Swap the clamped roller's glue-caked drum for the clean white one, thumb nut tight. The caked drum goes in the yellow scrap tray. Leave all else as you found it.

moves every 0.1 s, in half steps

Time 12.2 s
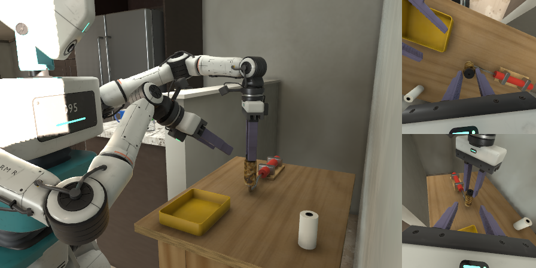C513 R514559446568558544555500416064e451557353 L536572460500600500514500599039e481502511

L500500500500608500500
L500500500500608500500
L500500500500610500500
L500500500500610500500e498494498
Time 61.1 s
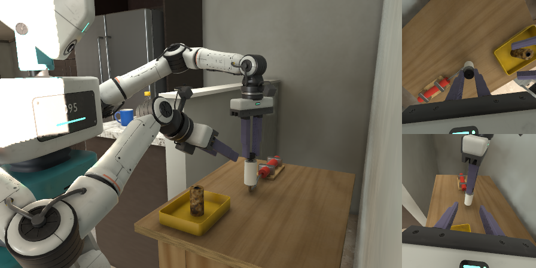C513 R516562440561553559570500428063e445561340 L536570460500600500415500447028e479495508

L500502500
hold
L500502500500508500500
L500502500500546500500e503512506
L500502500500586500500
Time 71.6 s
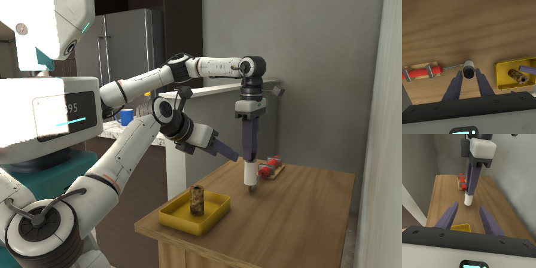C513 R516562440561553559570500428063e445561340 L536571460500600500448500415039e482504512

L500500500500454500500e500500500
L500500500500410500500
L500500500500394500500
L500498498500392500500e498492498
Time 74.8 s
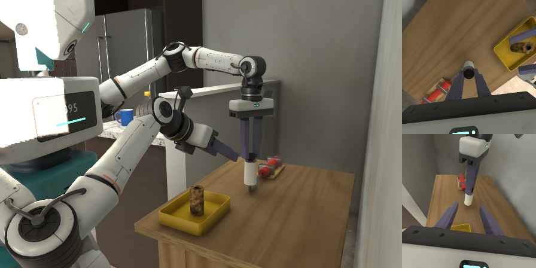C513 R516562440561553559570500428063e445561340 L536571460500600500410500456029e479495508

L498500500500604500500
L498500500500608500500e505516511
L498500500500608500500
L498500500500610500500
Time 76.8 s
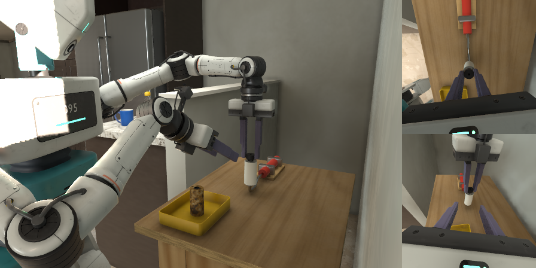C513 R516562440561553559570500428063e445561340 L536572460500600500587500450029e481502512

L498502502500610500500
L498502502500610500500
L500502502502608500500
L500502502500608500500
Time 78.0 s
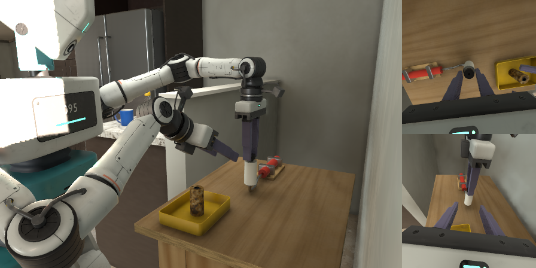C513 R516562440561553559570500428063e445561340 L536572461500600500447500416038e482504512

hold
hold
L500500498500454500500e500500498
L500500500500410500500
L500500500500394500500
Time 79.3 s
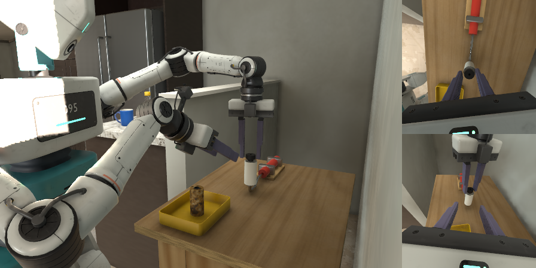C513 R516562440561553559570500428063e445561340 L536572460500600500599500483038e480498510

L500500500500392500500
L500498498500392500500e494488495
L500498500500392500500
L500500500500392500500
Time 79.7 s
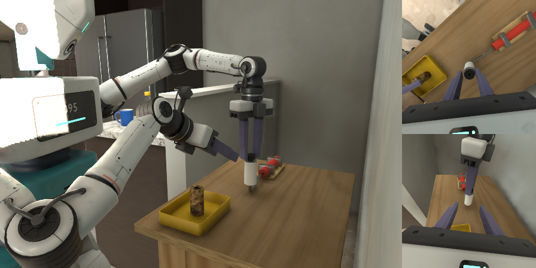C513 R516562440561553559570500428063e445561340 L536572460499600500586500551038e479495508

L500500500500392498500e496492498
L500500500500392498500e500502502
L500500500500392500500e500502502
L500500500500392500500e500500500
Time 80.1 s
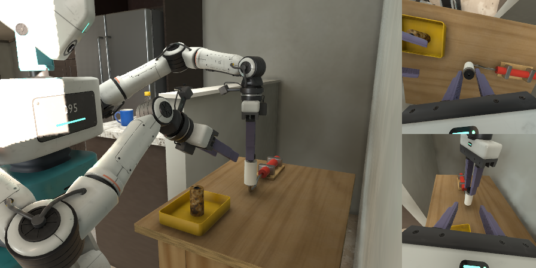C513 R516562440561553559570500428063e445561340 L536571460500600500512500599038e479494508

L500500500500392500500e500500500
L500500500500392500500e500500500
L500500502500392500500e500500500
L500500500500392500500e500500500
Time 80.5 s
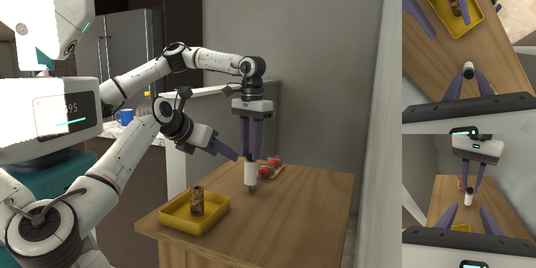C513 R516562440561553559570500428063e445561340 L536571460500600500444500583038e479494508

L500500500500392500500e500500500
L500500500500392500500e500500500
L500500500500390500500e500500500
L500500500500390500500e500500500
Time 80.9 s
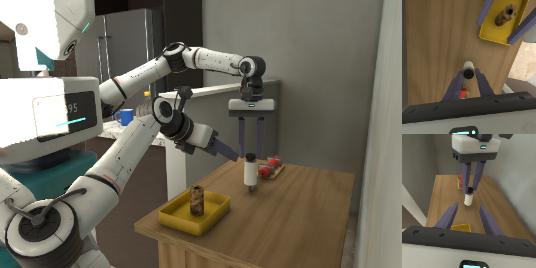C513 R516562440561553559570500428063e445561340 L536571460500600500400500506038e479494508

L500500500500398500462e500500498
L500500500500426500500
L500498500500466500500
L500498500500528500500e505510507
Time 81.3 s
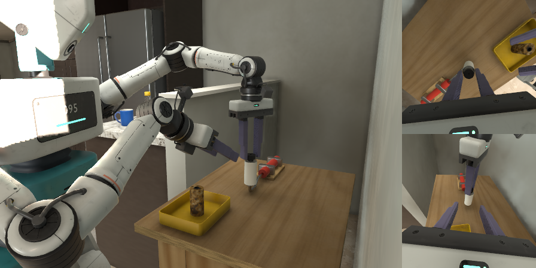C513 R516562440561553559570500428063e445561340 L536571460500600500412500453030e478494508

L498500500500580502500
L498500500500604500500
L498500500500608500500e505516509
L498500500500608502500
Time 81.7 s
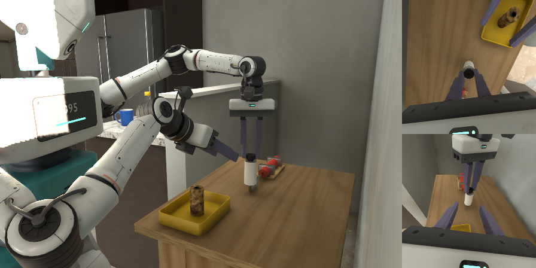C513 R516562440561553559570500428063e445561340 L536571460500600500402500520029e480497510

L498500500500610500500
L496500500500610500500e505516507
L496500500500608502500
L496500500500608502500
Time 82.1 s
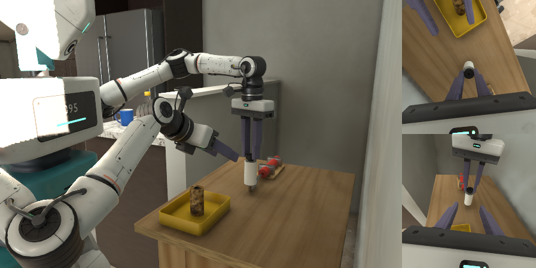C513 R516562440561553559570500428063e445561340 L537571460500600500448500585029e481500511

L496500500500608500500e506514505
L496500500500608500500
L496502502500610500500
L496502502502610500500
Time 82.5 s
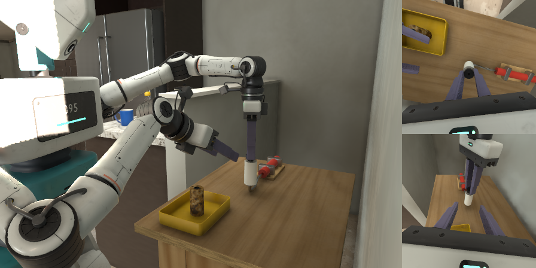C513 R516562440561553559570500428063e445561340 L537571460501600500526500597029e481502512

L496502502502608502500
L496502502502608502500
L496502502502608500500e498494498
L496502504502608500500
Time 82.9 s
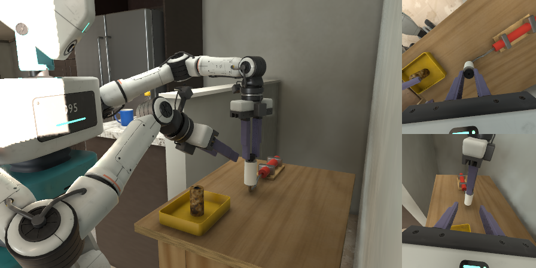C513 R516562440561553559570500428063e445561340 L536571460500600499588500548029e481502512

L498502504502610500500
L498502504502610500500
L498502504502608500500e498496498
L498502504502608500500
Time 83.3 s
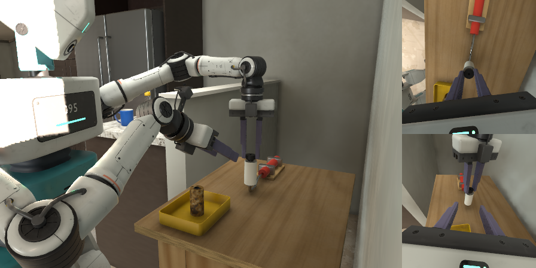C513 R516562440561553559570500428063e445561340 L536571460500600500595500468029e481502512

L498502504500608500500
L500502502500608500500
L500502502500608500500e500496498
L500502502500608500500
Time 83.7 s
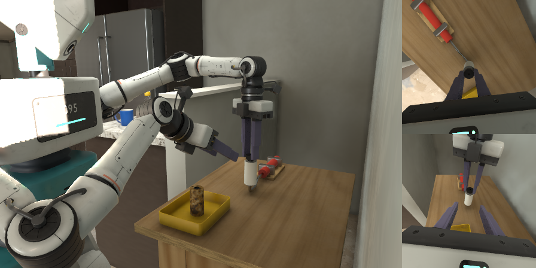C513 R516562440561553559570500428063e445561340 L536572460500600500542500409029e481502511

L500502502500608498500
L500502502500608500500e503514506
L500502502500604500510
L500502502500574500509
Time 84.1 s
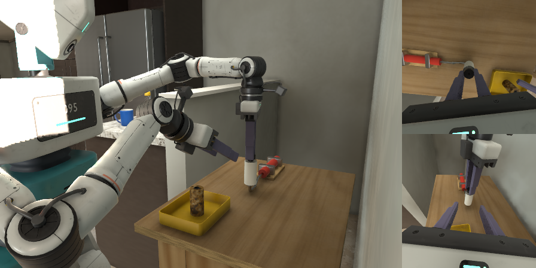C513 R516562440561553559570500428063e445561340 L536572460500600500464500407029e482504512

L500502500500542500500
L500502500500518500500
L500500500
L500498500500500500500
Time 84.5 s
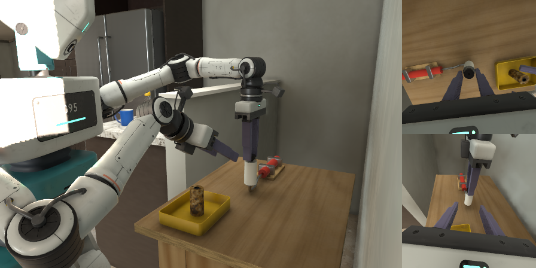C513 R516562440561553559570500428063e445561340 L536572460500600500447500415038e482504513

hold
hold
hold
L500500500500454500500
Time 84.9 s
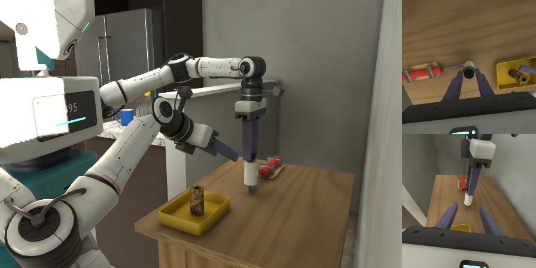C513 R516562440561553559570500428063e445561340 L536572460500600500450500413038e482504512

L500500500500410500500e498496498
L500500498500394500500
L500500500500392500500
L500498500500392500500e496490500
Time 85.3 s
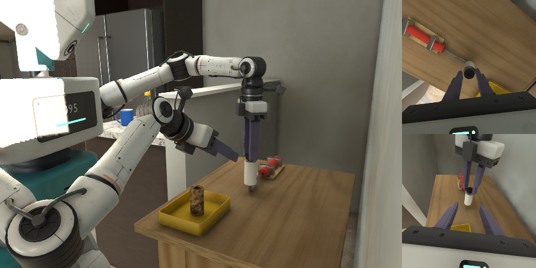C513 R516562440561553559570500428063e445561340 L536572460500600500527500404038e481502511

L498500500500392500500
L500502500500392500500
L500500500500392500500e496490498
L500500500500392500500
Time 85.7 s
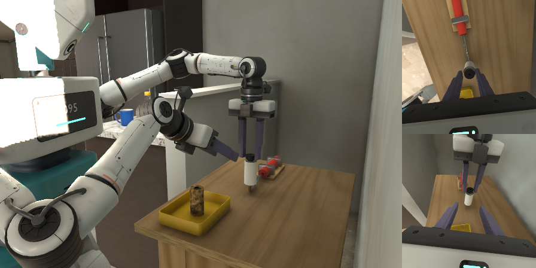C513 R516562440561553559570500428063e445561340 L536572460500600500589501454038e481500511

L500500500500392500500
L500498500500392500500
L500500500500392498500e496488496
L502500500500392498500
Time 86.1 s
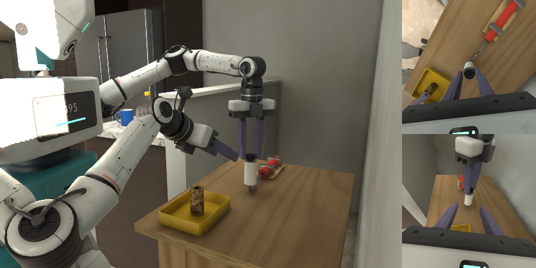C513 R516562440561553559570500428063e445561340 L536572460500600500595500533038e480497509

L500500500500392500500
L500500500500392500500e497490494
L500500500500392500500
L500500500500392500500e498498500
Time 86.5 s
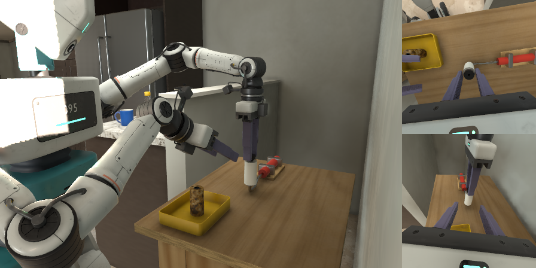C513 R516562440561553559570500428063e445561340 L536572460500600500550500586038e479494508

L500498500500392500500e500502504
L500500500500392500500e500502504
L500502500500392500500e500500500
L500502500500392500500e500500500
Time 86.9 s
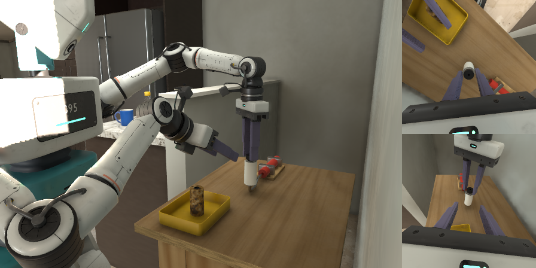C513 R516562440561553559570500428063e445561340 L536572460500600500462500593038e479494508

L500500500500392500500e500500500
L500498500500392500500e500500500
L500500500500392500500e500500500
L500500500500392500500e500500500
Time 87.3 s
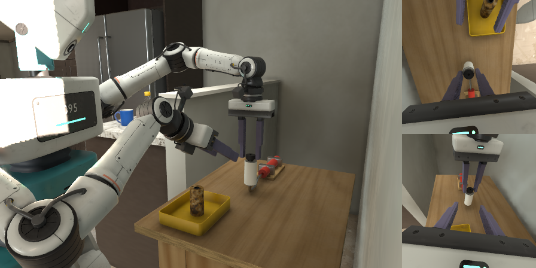C513 R516562440561553559570500428063e445561340 L536572460500600500407500536038e479494508

L500500500500392500500e500500500
L500500500500390500500e500498498
L500500500500396500462e502500498
L500500500500426500500
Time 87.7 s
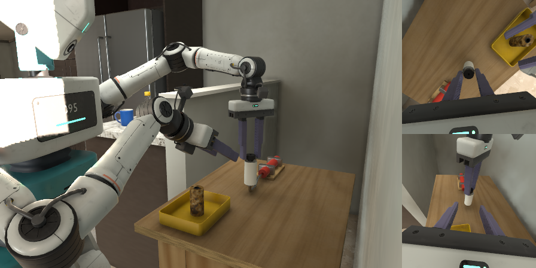C513 R516562440561553559570500428063e445561340 L536572460500600500408500461038e479494508

L500500500500466500500
L500500500500528500500e504510504
L498500500500580502500
L498500500500604500500
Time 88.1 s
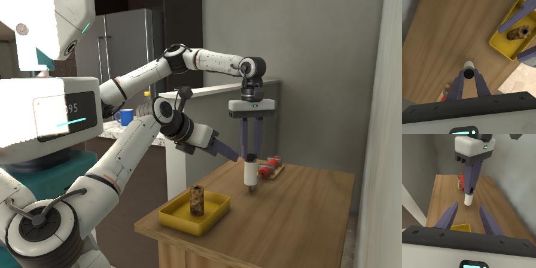C513 R516562440561553559570500428063e445561340 L536572460500600500400500490029e479496509

L498500500500608500500e507518509
L498500500500610500500
L498500500500610500500
L496500500500608500500e508516505
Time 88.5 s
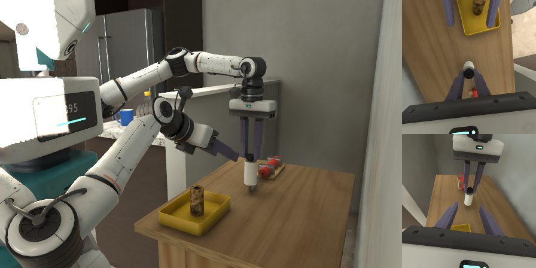C513 R516562440561553559570500428063e445561340 L537572460500600500425500566029e480499510

L496500500500608500500
L496500500500610500500
L496500500500610500500e506514505
L496500500500608500500
